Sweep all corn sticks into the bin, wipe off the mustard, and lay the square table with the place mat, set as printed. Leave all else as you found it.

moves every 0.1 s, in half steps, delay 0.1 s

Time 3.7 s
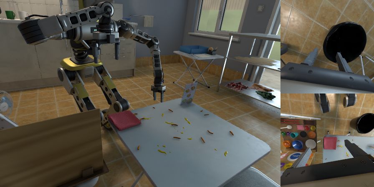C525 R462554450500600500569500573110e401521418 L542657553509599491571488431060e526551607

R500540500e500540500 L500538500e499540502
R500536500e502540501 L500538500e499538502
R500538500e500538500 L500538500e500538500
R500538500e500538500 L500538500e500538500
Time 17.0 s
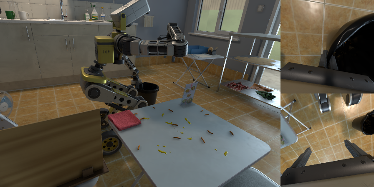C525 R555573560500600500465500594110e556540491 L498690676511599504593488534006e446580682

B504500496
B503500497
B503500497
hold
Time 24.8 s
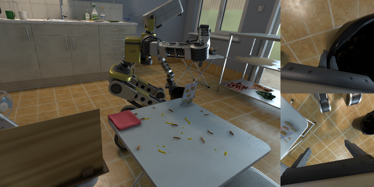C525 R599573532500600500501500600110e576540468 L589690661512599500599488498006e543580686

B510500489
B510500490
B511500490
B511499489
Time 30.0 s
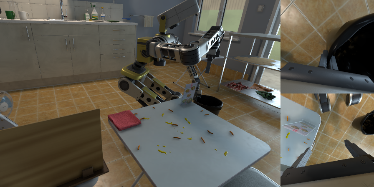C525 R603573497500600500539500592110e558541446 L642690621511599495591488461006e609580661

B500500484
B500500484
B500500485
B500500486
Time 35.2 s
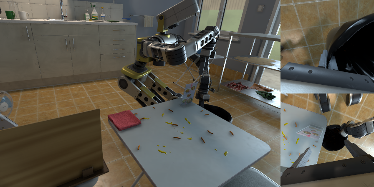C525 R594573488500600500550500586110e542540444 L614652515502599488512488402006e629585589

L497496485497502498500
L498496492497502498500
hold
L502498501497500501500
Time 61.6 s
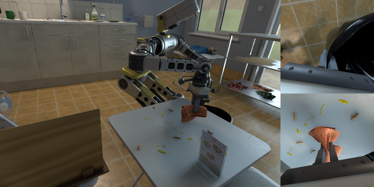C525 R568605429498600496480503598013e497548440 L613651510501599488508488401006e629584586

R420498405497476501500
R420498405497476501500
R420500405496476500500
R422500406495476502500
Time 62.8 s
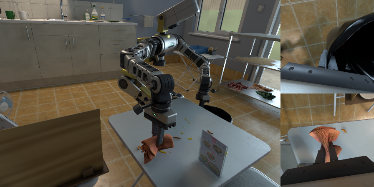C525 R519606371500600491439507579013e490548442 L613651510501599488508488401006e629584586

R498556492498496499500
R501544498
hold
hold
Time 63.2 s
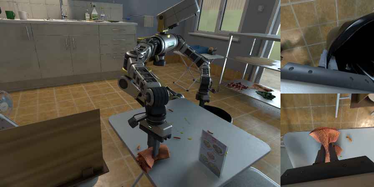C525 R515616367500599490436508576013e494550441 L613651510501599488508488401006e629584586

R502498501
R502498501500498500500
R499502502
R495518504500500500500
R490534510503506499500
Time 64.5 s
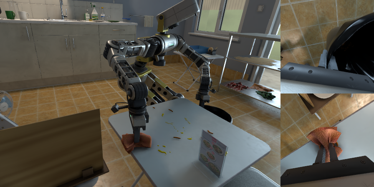C525 R500619390500600498480502598013e469541452 L613651510501599488508488401006e629584586

R483510600506552501500
R492510601504552500500
R502510599504552500500
R511510600504552500500
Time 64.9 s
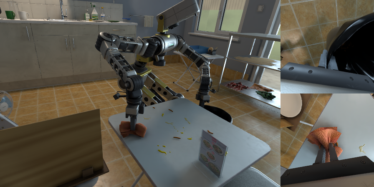C525 R496620412500600498522502598013e458534464 L613651510501599488508488401006e629584586

R520510600504552500500
R528510598504552500500
R538510592504552500500e492492514
R546510590503552499500e497500505
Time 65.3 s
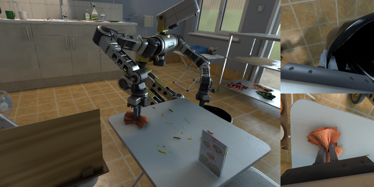C525 R500620430500600498552502586013e453528471 L613651510501599488508488401006e629584586

R554510585503552499500e504504493
R561508580505552498500e512512479
R569508573505550498500e520524463
R576508565504546500500
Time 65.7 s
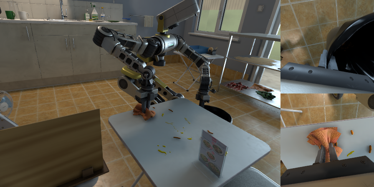C525 R513620449500600499582501557013e454528471 L613651510501599488508488401006e629584586

R581508556508542502500
R586508548511538501500
R589508542504534500500
R591508537498532499500
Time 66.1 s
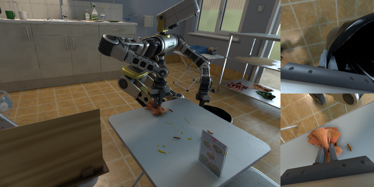C525 R530620460498600504595501531013e463536458 L613651510501599488508488401006e629584586

R595510530495530497500
R597510524495528497500
R598508518497520496500
R598508513499510497500
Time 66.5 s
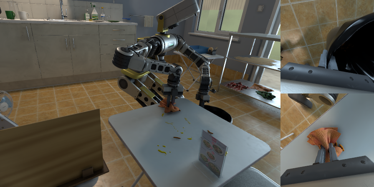C525 R547620466498600500599501514013e481547445 L613651510501599488508488401006e629584586

R598510509499504497500
R596510508e599530482
R590508507
R583508507
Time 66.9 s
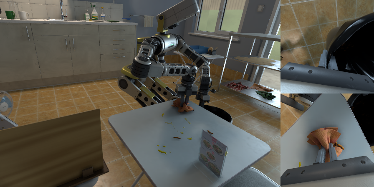C525 R570620468499600500599501510013e502556439 L612651510501599488508488401006e629584586

R577508506
R572510506
R571510505
R571508505
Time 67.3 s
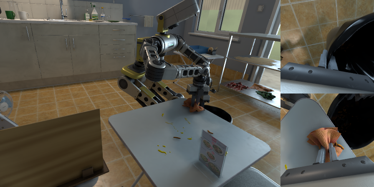C525 R584620470499600500599501510013e519559439 L613651510501599488508488401006e629584586

R571508505
R571510505
R571510505
R566508505e557504520
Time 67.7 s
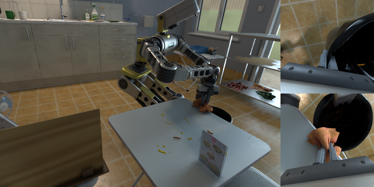C525 R600620471499600500599501510013e533561442 L613651510501599488508488401006e629584586

R557508504e551498519
R545502502
R525498500
hold
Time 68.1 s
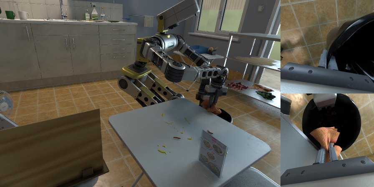C525 R611621472500600500600500510013e543562446 L613651510501599488508488401006e629584586

R500500500500502500500
hold
R500500500
R500500500500502500500
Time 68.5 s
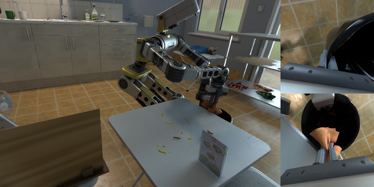C525 R612621472500600500600500510013e544562447 L613651510501599488508488401006e629584586

hold
R500500500500502500500
hold
hold
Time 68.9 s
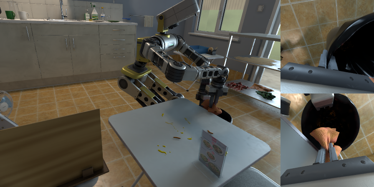C525 R612621472500600500600500509013e544562447 L613651510501599488508488401006e629584586

hold
hold
hold
hold
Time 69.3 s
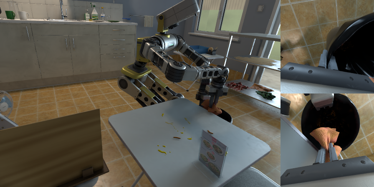C525 R612621472500600500600500509013e544562447 L613651510501599488508488401006e629584586

hold
hold
hold
hold
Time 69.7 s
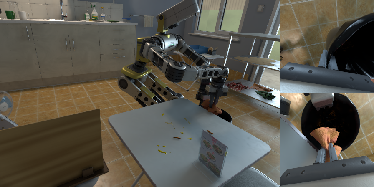C525 R612621472500600500600500509013e544562447 L613651510501599488508488401006e629584586

hold
hold
hold
hold
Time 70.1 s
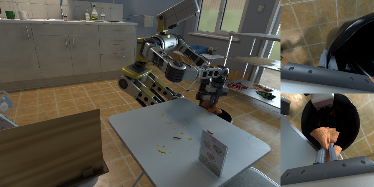C525 R612621472500600500600500509013e544562447 L613651510501599488508488401006e629584586

hold
hold
hold
hold
hold
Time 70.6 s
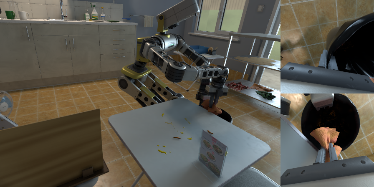C525 R612621472500600500600500509013e544562447 L613651510501599488508488401006e629584586

hold
hold
hold
hold
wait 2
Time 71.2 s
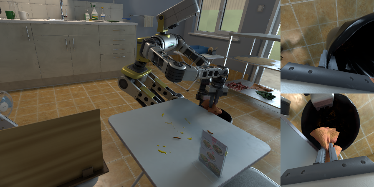C525 R612621472500600500600500509013e544562447 L613651510501599488508488401006e629584586

hold
hold
hold
hold
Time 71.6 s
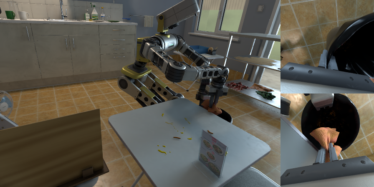C525 R612621472500600500600500509013e544562447 L613651510501599488508488401006e629584586

hold
hold
hold
hold
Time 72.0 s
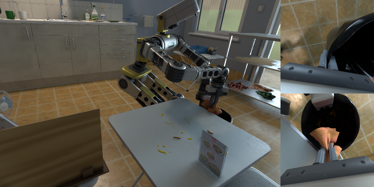C525 R612621472500600500600500509013e544562447 L613651510501599488508488401006e629584586

hold
hold
hold
hold
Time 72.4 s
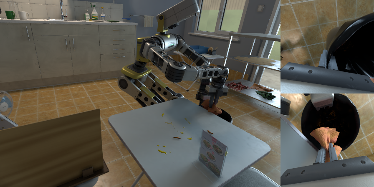C525 R612621472500600500600500509013e544562447 L613651510501599488508488401006e629584586

hold
R500482500
R500462500
R500444500
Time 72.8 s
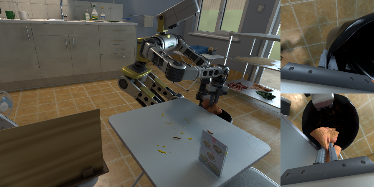C525 R612618472500600500600500509013e544561447 L613651510501599488508488401006e629584586

R497438496
R481450485
R462470465
R437484444500500500500
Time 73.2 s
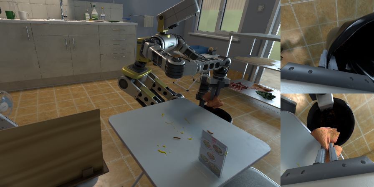C525 R610608471500600500600500509013e543557445 L613651510501599488508488401006e629584586

R421490428500498500500
R410494420e395484476
R406498418499498502500e392480484
R407500416500498500500
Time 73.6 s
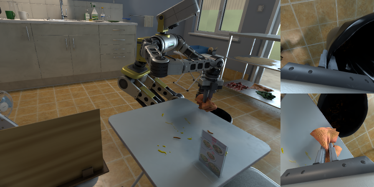C525 R591605454500600500599500510013e524554439 L613651510501599488508488401006e629584586

R405500415502498501500
R405500415500498500500
R407500416499498502500
R407500416499498502500
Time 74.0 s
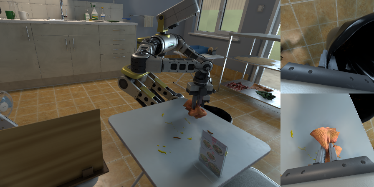C525 R571605435501600500599499513013e501551439 L613651510501599488508488401006e629584586

R407500416500498500500
R404500417500498500500
R407498416500498500500
R407500416499496502500
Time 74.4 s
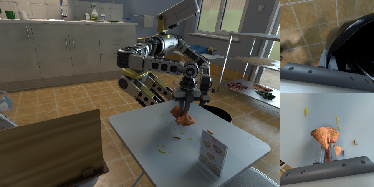C525 R551605417500600501599500515013e485547443 L613651510501599488508488401006e629584586

R407500416
R408502419500498500500
R412506424500498500500
R431510439
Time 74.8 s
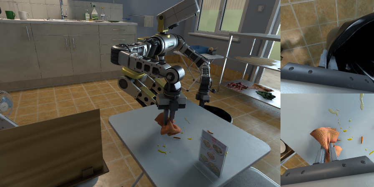C525 R531606399500600501599500517013e478544447 L613651510501599488508488401006e629584586

R454516459497498501500
R477540480
R494560494
R504562500
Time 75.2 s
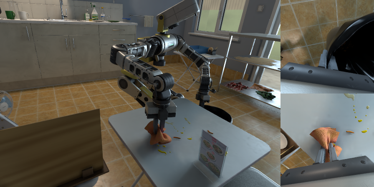C525 R522612391500600500598500518013e477544447 L613651510501599488508488401006e629584586

R512548502
R536528506
R561514513
R586512518
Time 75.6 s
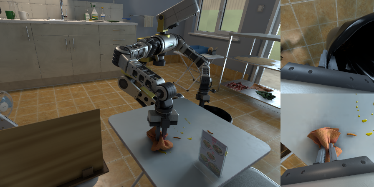C525 R527619392500600499598501518013e480547445 L613651510501599488508488401006e629584586

R597510520503498499500
R601510520503488499500e560514479
R600510517501478498500e566512480
R599510519501464498500
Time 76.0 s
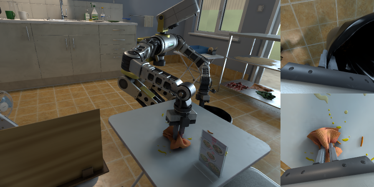C525 R547619395499600499597501523013e491550441 L612651510501599488508488401006e629584586

R597510522503452499500
R597510531503446499500
R595510539500446500500
R590510548500446500500
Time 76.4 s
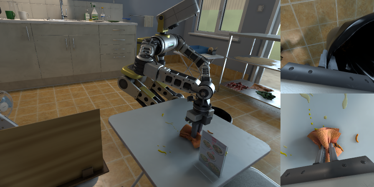C525 R567620400500600500584500554013e505553439 L613651510501599488508488401006e629584586

R583510556503446499500
R577510563503444499500
R572510572502444501500
R565510580502446501500
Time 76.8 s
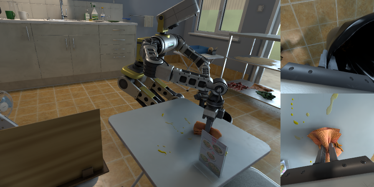C525 R584620412500600499557500582013e516555439 L613651510501599488508488401006e629584586

R556510584502448501500e537504504
R543510591502464501500e528502504
R534510595502482501500e523504504
R526510592502498501500e519504504
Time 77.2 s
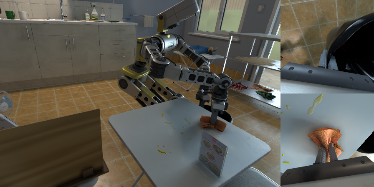C525 R595620430500600499531501595012e524556439 L613651510501599488508488401006e629584586

R521510585502506501500e520508504
R519510577502508501500
R519510572502508501500
R519510572503506502500
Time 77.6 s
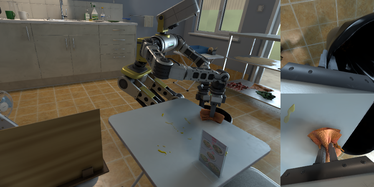C525 R600620444501600499534501594012e528557440 L612651510501599488508488401006e629584586

R522510572503504502500
R523510570
R524510568
R524510568
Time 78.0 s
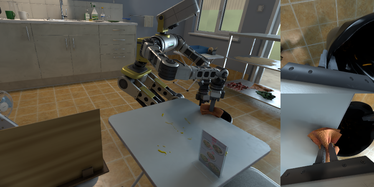C525 R605620459500600499538500592012e535558442 L613651510501599488508488401006e629584586

R523508565e541502516
R520504555
R516498541
R508500523
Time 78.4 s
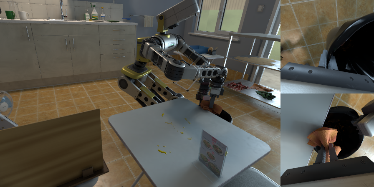C525 R610621473500600500538500593012e543559446 L613651510501599488508488401006e629584586

hold
hold
R500498500
R500498500498498499500
